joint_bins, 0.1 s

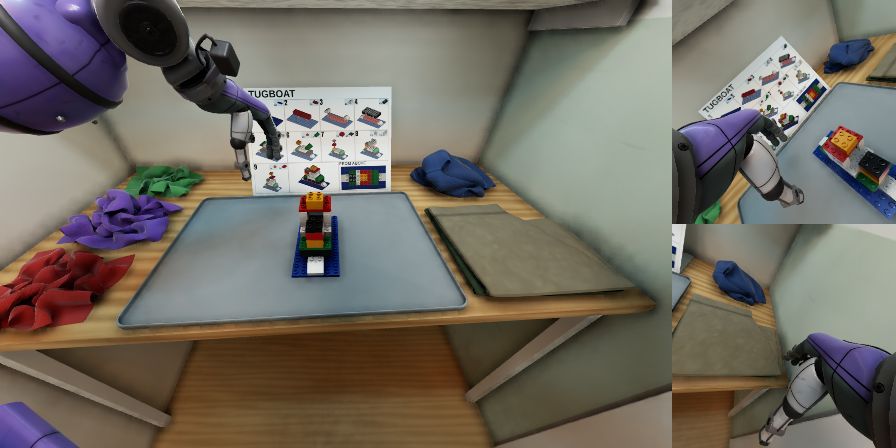R joints 131 78 -73 116 -106 83 -134, 513 -335 166, 0 0 -100, 99 -14 0, 96, tips 15 -12 123, 21 106 124, 4 106 125, -13 107 122. L joints 150 72 -90 115 80 -82 46, 520 297 196, 0 -1 -100, -100 -5 0, 74, tips 15 -3 124, 24 -91 125, 6 -92 125, -10 -40 64. Torso joints 277. Base. Head 21 39. Camera 204 30 369, 72 27 -63, 35 -94 0

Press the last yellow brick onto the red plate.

128 128 128 128 128 128 128 255 128 128 128 128 128 128 128 128 128 128 128 128 126 133 130 125 133 131 115 212 128 128 128 128 128 128 128 128 128 128 128 129 128 128 128 128 128 128
